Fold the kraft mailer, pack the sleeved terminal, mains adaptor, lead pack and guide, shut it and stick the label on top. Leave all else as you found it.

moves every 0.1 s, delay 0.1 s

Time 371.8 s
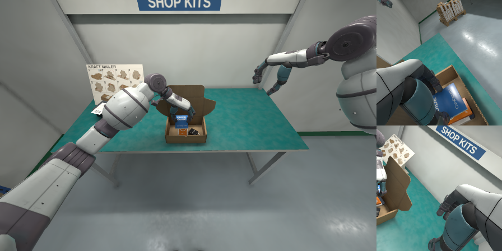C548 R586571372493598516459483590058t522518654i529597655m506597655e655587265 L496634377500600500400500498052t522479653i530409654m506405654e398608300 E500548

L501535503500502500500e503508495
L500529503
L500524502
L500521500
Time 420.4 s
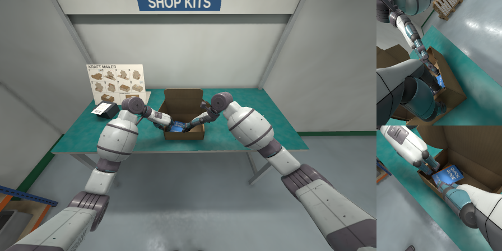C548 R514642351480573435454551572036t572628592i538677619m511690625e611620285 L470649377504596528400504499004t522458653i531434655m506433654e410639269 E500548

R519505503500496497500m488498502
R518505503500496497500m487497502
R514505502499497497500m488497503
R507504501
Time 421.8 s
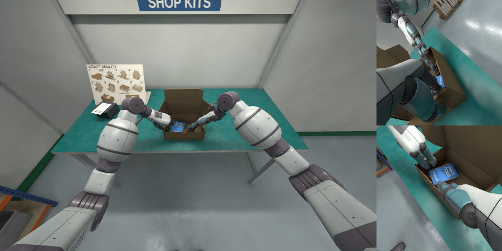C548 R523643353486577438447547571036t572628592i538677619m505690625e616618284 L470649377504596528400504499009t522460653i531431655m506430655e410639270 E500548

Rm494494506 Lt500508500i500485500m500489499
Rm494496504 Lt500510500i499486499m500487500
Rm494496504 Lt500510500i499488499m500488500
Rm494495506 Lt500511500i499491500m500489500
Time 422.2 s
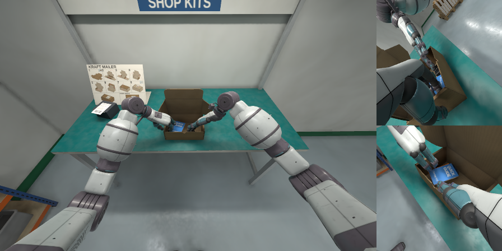C548 R523643353486578438448547571036t572628592i538677619m505690625e616618284 L470649377504596528400504499030t522469653i530417654m506418654e410639270 E500548

Lt500511500i500490500m500489500
Rm494495505 Lt500511500i500489500m500489500
Rm495496504 L500501501t500511500i500489500m500489500
Lt500512500i500489500m500489500
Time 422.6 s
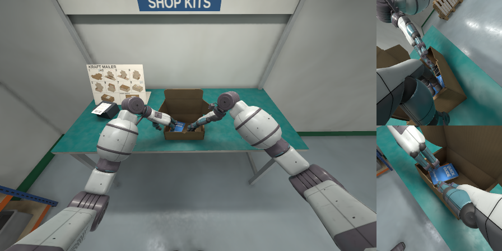C548 R523643353486578438448547571035t572628592i538677619m505690625e616618284 L470649377504596528400504499057t522482653i530404654m506404654e410639270 E500548

Rm495495505 Lt500512500i500489500m500489500
Lt500512500i500489500m500489500
Rm495494505 Lt500511500i500489500m500489500
Lt500508500i500492500m500492500
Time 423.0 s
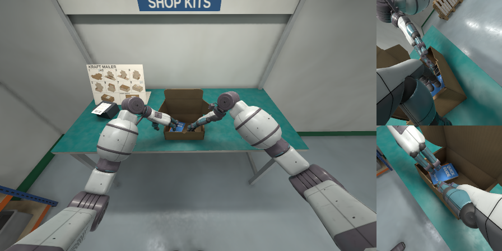C548 R523643353486577438448547571036t572628592i538677619m506690625e616618284 L470649377504596528400504499086t522496653i530390654m506390654e410639270 E500548

Rm495494506 Lt500504500
R501503499m494493507 Lt500500501
Lt500498500
Rm495493508
Rm495493508
hold
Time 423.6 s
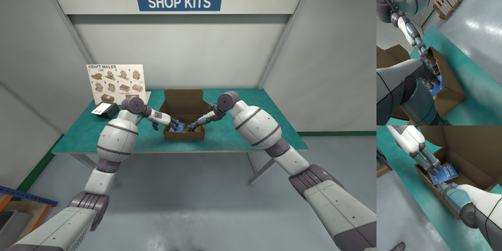C548 R523643353486577438448547571035t572628592i538677619m506690625e616618284 L470649377504596528400504499095t522500653i530384654m506384654e410639269 E500548

Rm495494507
L500495499
L500487496
L499481495
L499480494
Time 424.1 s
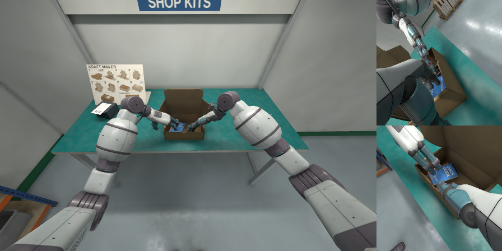C548 R523643353486578438448547571035t572628592i538677619m506689626e616618284 L470646376504596528400504499095t522500653i530384654m506384654e409639270 E500548

Rm495494506 L500481494
Rm495494505 L500481495
L503487498500501500500
L507494502
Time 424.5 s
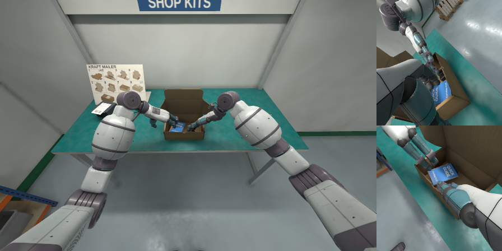C548 R523643353486578438448547571035t572628592i538677619m506689626e616618284 L469638374504596528400504499095t522500653i530384654m506384654e408637271 E500548

Rm495494507 L509500504500502500500
Rm495494507 L509500505501502501500
Rm495493507 L509500505501502501500
Rm495494506 L510501504501502500500e508501505
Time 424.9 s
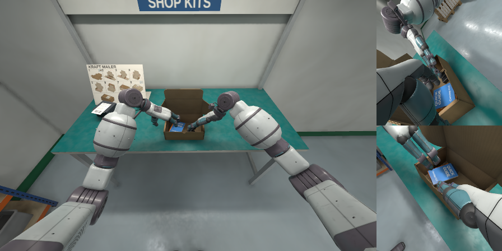C548 R523643353486577438448547571035t572628592i538677619m506689626e616618284 L472636375504596529400504501095t522500653i530384654m506384654e409636274 E500548

L510501504501502500500e508501504
L510501504501502501500e507500505
L509499505501502501500
L509500505501502500500
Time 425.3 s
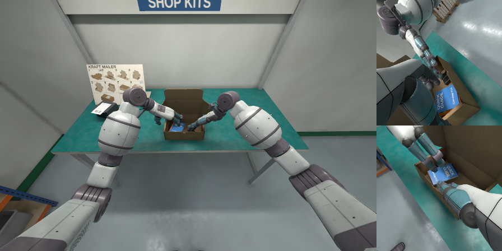C548 R523643353486578438448547571035t572628592i538677619m506689626e616618284 L476636377504595530400503504095t522500653i530384654m506384654e412636276 E500548

L509500505501502500500
Rm495495506 L509501504
L509501504501501501500
L509500504501502501500
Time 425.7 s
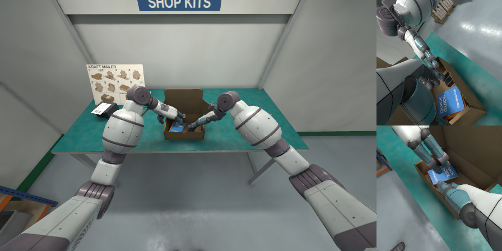C548 R523643353486578438448547571035t572628592i538677619m506689626e616618284 L480636378504595531400502507095t522500653i530384654m506384654e414636278 E500548

L510500505501502500500
L510500505501502500500
Rm495495505 L510501504501502501500
L509500504501502501500
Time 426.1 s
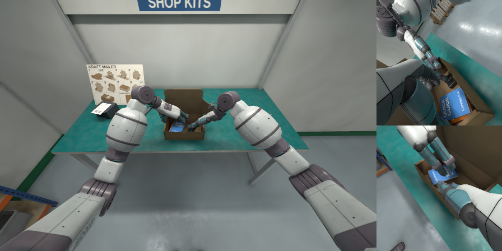C548 R523643353486578438448547571035t572628592i538677619m506689627e616618284 L485636380504595532400501510095t522500653i530384654m506384654e416635281 E500548

L509501504501502500500
L509500505501502500500
Rm495496504 L507500504
L503500502
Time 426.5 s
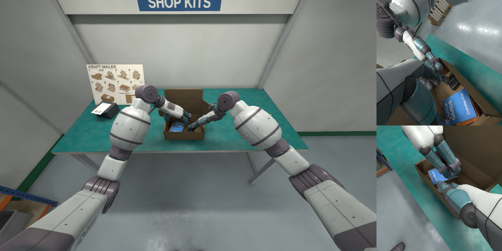C548 R523643353486578438448547571035t572628592i538677619m506689626e616618284 L488636382504594533401500513095t522500653i530384654m506384654e418634283 E500548

hold
hold
R501490496 L493489490
R504476494 L485479481
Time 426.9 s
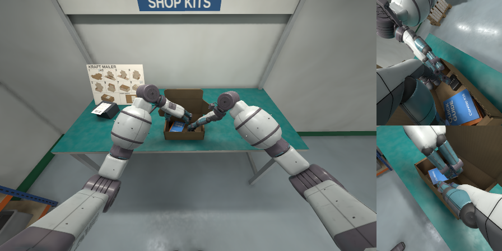C548 R523643353486577438448547571035t572628592i538677619m506689626e616618284 L489636382504594534401500513095t522500653i530384654m506384654e418634283 E500548

R512470495501496500500m498498502 L477477480499497499500e486501490
R521473496507491503500m503503497 L471485484497495498500e486502488
R528478496511488505500m504504496 L466495489495492498500e484503486
R531481498512487505500m504503497 L462501494493490497500e483502485
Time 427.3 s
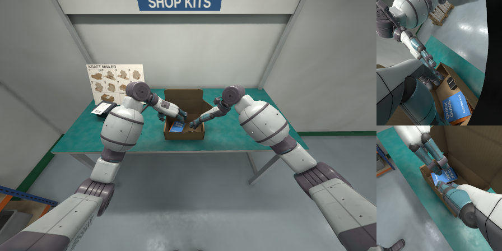C548 R528633351489580441444544570034t572628592i538677619m502686629e621614284 L480628375505594532400502509095t522500653i530384654m506384654e413634279 E500548

R532487503513487505500 L460504496493489497500e484502485
R533493508514488504500 L458504496493489497500e483502485
R535500510516490503500 L458504496493489497500e484502485
R536503512517491503500 L458504496493488497500
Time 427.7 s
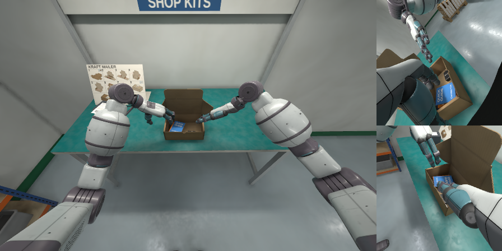C548 R542627352493590456428526565035t572628592i538677619m506689626e631610277 L463629372505597524400506494095t522500653i530384654m506384654e406635273 E500548

R537505514517491503500 L460503495493489497500
R537507514517491503500 L460504495493489497500
R536506514517491502500 L459504496494489497500
R536505513518491502500 L458504496494489497500e488500487
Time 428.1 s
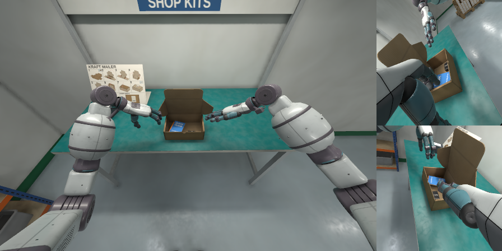C548 R557629359493598479419507559035t572628592i538677619m506689626e640608267 L446631370507599515403510477095t522500653i530384654m506384654e399635267 E500548

R537505514518491502500 L458504495493489497500e489499488
R535506513516491502500 L462503496493489498500e489498490
R523504508510494501500 L476502498496493499500
R508503503
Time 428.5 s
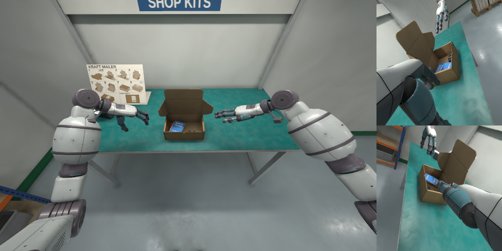C548 R574631366491599505412490546035t572628592i538677619m506689626e647607255 L428632368510599506410511459095t522500653i530384654m506384654e393635261 E500548

L499501500
hold
hold
hold
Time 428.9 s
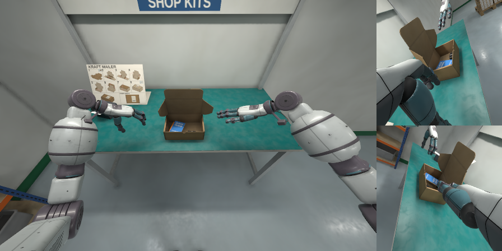C548 R575632366491599506411489545035t572628592i538677619m506689626e647607255 L427633368510599506410511458095t522500653i530384654m506384654e393635261 E500548

R499500499 L501500500
L501500500
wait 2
Lt506497501i500496500m500499500
Lt537478501i501485497m500487501
